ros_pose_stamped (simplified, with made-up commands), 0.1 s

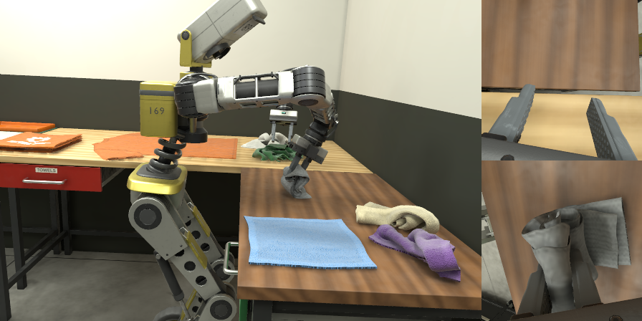R 361 -70 865, -43 -6 -90, 89 13 -43, 18. L 368 291 919, -10 -46 -88, -98 22 0, 55. Base. Camera 135 -1266 1184, 5 97 -22, 100 -4 5
right_pose: {position: {x: 0.3605, y: -0.0704, z: 0.8654}, orientation: {x: -0.638, y: -0.738, z: 0.167, w: 0.145}}
right_gripper: {position: 0.0180}
left_pose: {position: {x: 0.3681, y: 0.2912, z: 0.9188}, orientation: {x: 0.605, y: -0.759, z: 0.152, w: 0.187}}
left_gripper: {position: 0.0552}
base: {forward: 0.0000, left: 0.0000, turn_left: 0.000}

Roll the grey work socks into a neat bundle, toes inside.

right_pose: {position: {x: 0.3669, y: -0.0695, z: 0.8587}, orientation: {x: -0.625, y: -0.723, z: 0.222, w: 0.191}}
right_gripper: {position: 0.0163}
left_pose: {position: {x: 0.3680, y: 0.2912, z: 0.9188}, orientation: {x: 0.605, y: -0.759, z: 0.152, w: 0.188}}
base: {forward: -0.0001, left: 0.0000, turn_left: 0.000}
